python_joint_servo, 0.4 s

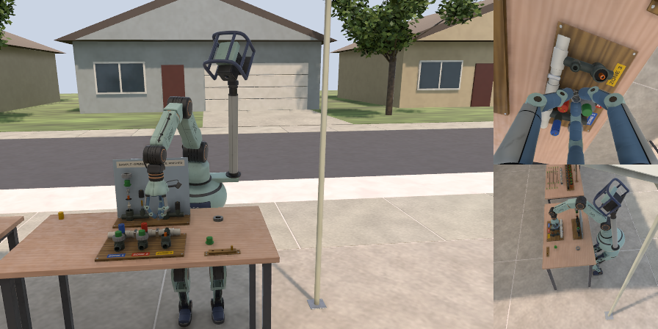R joints 14 29 83 3 57 -4, 523 -138 129, -1 0 -100, 98 -20 -1, 12, tips 0 -13 146, 12 7 146, -13 7 146. Torso joints 160. Base. Camera 2027 84 685, -97 9 -23, 10 100 -1
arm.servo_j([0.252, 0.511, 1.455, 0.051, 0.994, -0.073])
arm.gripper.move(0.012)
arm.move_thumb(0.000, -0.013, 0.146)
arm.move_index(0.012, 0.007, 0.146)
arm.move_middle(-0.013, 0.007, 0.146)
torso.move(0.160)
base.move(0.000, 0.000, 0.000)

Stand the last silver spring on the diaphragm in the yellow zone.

arm.servo_j([0.185, 0.640, 1.275, 0.040, 1.036, 0.000])
arm.gripper.move(0.000)
arm.move_thumb(0.000, -0.010, 0.145)
arm.move_index(0.008, 0.004, 0.144)
arm.move_middle(-0.009, 0.005, 0.144)
